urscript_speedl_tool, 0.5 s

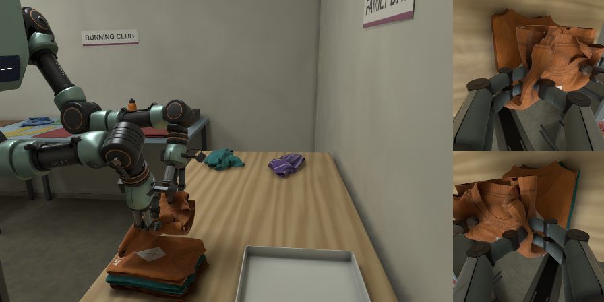R -180 381 749, 9 89 44, -18 45 -88, 0, tips 0 -8 143, 12 8 145, -12 8 145. L -157 382 870, -9 89 -44, -18 -45 -87, 1, tips 0 9 143, 12 -9 145, -12 -9 145. Base. Camera 565, -1 28 96, 100 3 0

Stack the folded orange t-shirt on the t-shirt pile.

speedl(in_tool([-0.022, 0.018, 0.012, 0.00, 0.00, 0.00]), a=5) # right
rq_move(255) # right
set_thumb([0.000, 0.000, 0.000]) # right
set_index([0.000, 0.000, 0.000]) # right
set_middle([0.000, 0.000, 0.000]) # right
speedl(in_tool([-0.020, 0.000, 0.019, 0.00, 0.00, 0.00]), a=5) # left
rq_move(255) # left
set_thumb([0.000, 0.000, 0.000]) # left
set_index([0.000, 0.000, 0.000]) # left
set_middle([0.000, 0.000, 0.000]) # left
set_base([0.000, 0.000, 0.000])
